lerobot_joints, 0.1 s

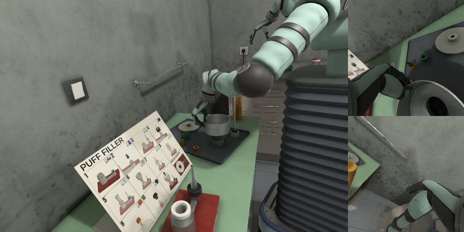R joints 41 64 -20 143 102 -129 112, 378 -223 398, 0 0 -100, 100 0 0, 81, tips 13 -10 103, 18 89 104, 3 90 105. L joints 20 53 -38 104 61 -100 120, 409 327 114, -18 -19 -97, -66 -71 26, 0, tips 13 -34 104, 18 -43 105, 3 -43 104. Torso joints 317. Base. Camera -59 957 489, 66 -65 -38, -73 -67 -13
{"right_j1.pos": 41.0, "right_j2.pos": 63.5, "right_j3.pos": -20.4, "right_j4.pos": 143.0, "right_j5.pos": 102.0, "right_j6.pos": -129.1, "right_j7.pos": 112.1, "right_grip.pos": 100, "right_thumb_x.pos": 12.6, "right_thumb_y.pos": -10.4, "right_thumb_z.pos": 103.3, "right_index_x.pos": 17.8, "right_index_y.pos": 89.0, "right_index_z.pos": 104.3, "right_middle_x.pos": 3.4, "right_middle_y.pos": 89.6, "right_middle_z.pos": 105.3, "left_j1.pos": 20.4, "left_j2.pos": 53.2, "left_j3.pos": -38.0, "left_j4.pos": 104.3, "left_j5.pos": 60.8, "left_j6.pos": -100.1, "left_j7.pos": 120.4, "left_grip.pos": 0, "left_thumb_x.pos": 13.3, "left_thumb_y.pos": -33.9, "left_thumb_z.pos": 103.8, "left_index_x.pos": 18.3, "left_index_y.pos": -42.9, "left_index_z.pos": 104.7, "left_middle_x.pos": 2.9, "left_middle_y.pos": -42.7, "left_middle_z.pos": 104.4, "t1.pos": 317.3, "forward.pos": 0.0, "left.pos": 0.0, "turn_left.pos": 0.0}

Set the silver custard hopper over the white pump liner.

{"right_j1.pos": 40.9, "right_j2.pos": 63.6, "right_j3.pos": -20.3, "right_j4.pos": 143.1, "right_j5.pos": 101.9, "right_j6.pos": -129.0, "right_j7.pos": 112.1, "right_grip.pos": 100, "right_thumb_x.pos": 12.6, "right_thumb_y.pos": -10.3, "right_thumb_z.pos": 103.3, "right_index_x.pos": 17.8, "right_index_y.pos": 89.0, "right_index_z.pos": 104.3, "right_middle_x.pos": 3.4, "right_middle_y.pos": 89.6, "right_middle_z.pos": 105.3, "left_j1.pos": 20.9, "left_j2.pos": 55.2, "left_j3.pos": -36.5, "left_j4.pos": 107.2, "left_j5.pos": 64.7, "left_j6.pos": -103.2, "left_j7.pos": 121.8, "left_grip.pos": 0, "left_thumb_x.pos": 18.2, "left_thumb_y.pos": -68.6, "left_thumb_z.pos": 81.4, "left_index_x.pos": 15.0, "left_index_y.pos": -20.9, "left_index_z.pos": 91.7, "left_middle_x.pos": 4.4, "left_middle_y.pos": -31.1, "left_middle_z.pos": 97.4, "t1.pos": 317.4, "forward.pos": 0.0, "left.pos": 0.0, "turn_left.pos": 0.0}
